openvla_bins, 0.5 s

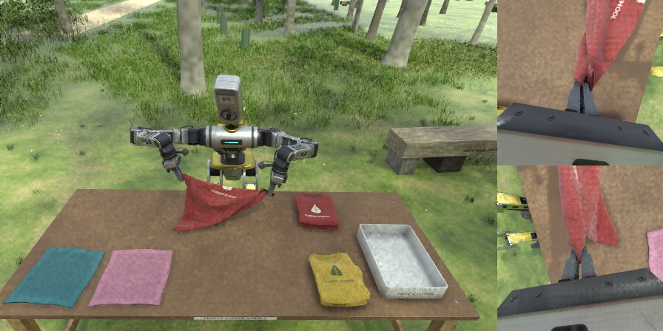R -321 60 1465, 30 82 49, 1 51 -86, 7. L 95 124 1390, -29 83 48, 9 -48 87, 4. Base. Camera 1803, 2 -84 -54

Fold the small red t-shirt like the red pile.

135 78 99 115 141 110 17 145 64 121 119 104 142 0 128 128 128
